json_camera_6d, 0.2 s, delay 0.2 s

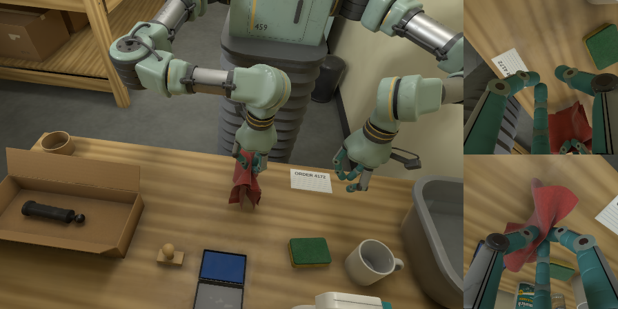R 50 27 688, -6 65 76, 100 9 0, 8, tips 0 -11 148, 9 9 147, -8 9 147. L 285 56 652, -7 65 75, -3 75 -66, 16, tips 0 29 147, 9 -5 147, -8 -5 146. Camera 676, 6 -65 -75
{"right": {"position": [0.050, 0.027, 0.688], "rotation": [0.069, -0.752, 0.656, 0.996, 0.093, 0.002], "gripper": 0.008, "thumb": [0.000, -0.011, 0.148], "index": [0.009, 0.009, 0.147], "middle": [-0.008, 0.009, 0.147]}, "left": {"position": [0.285, 0.056, 0.652], "rotation": [0.997, 0.066, 0.029, -0.031, 0.754, -0.656], "gripper": 0.016, "thumb": [0.000, 0.029, 0.147], "index": [0.009, -0.005, 0.147], "middle": [-0.008, -0.005, 0.146]}}

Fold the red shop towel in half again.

{"right": {"position": [0.051, 0.021, 0.681], "rotation": [0.069, -0.753, 0.654, 0.996, 0.094, 0.003], "gripper": 0.000, "thumb": [0.000, -0.004, 0.144], "index": [0.009, 0.005, 0.147], "middle": [-0.009, 0.005, 0.147]}, "left": {"position": [0.285, 0.056, 0.653], "rotation": [0.997, 0.066, 0.029, -0.031, 0.754, -0.656], "gripper": 0.016, "thumb": [0.000, 0.028, 0.147], "index": [0.010, -0.006, 0.146], "middle": [-0.008, -0.005, 0.147]}}
